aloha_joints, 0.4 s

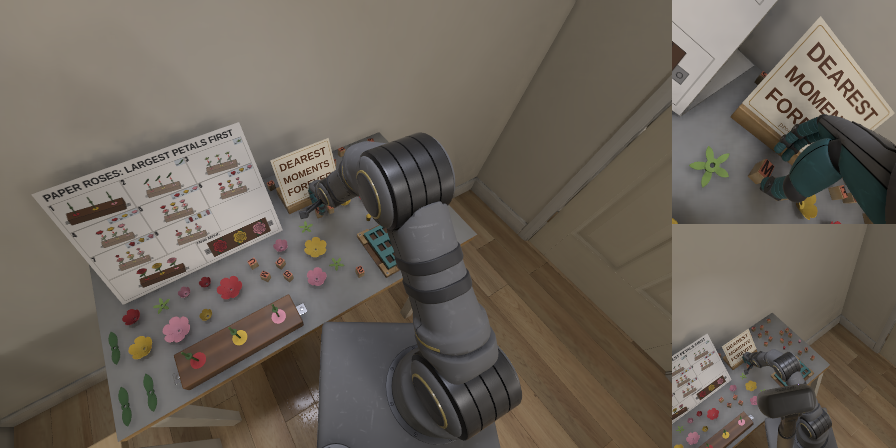R joints -27 41 -4 106 -9 -4 12, 514 215 46, 0 0 -100, 93 38 0, 31, tips 13 18 105, 20 61 105, 6 61 106. Torso joints 579. Base. Head 1 57. Camera 9 160 738, 54 1 -84, 1 -100 0
[-0.478, 0.716, -0.065, 1.847, -0.151, -0.066, 0.211, 0.38, 0.013, 0.018, 0.105, 0.020, 0.061, 0.105, 0.006, 0.061, 0.106, 0.579, 0.000, 0.000, 0.000, 0.014, 0.999]

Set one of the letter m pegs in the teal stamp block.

[-0.485, 0.776, -0.073, 1.825, -0.143, -0.104, 0.211, 0.21, 0.013, 0.025, 0.105, 0.020, 0.054, 0.105, 0.005, 0.054, 0.106, 0.579, 0.000, 0.000, 0.000, 0.014, 0.999]
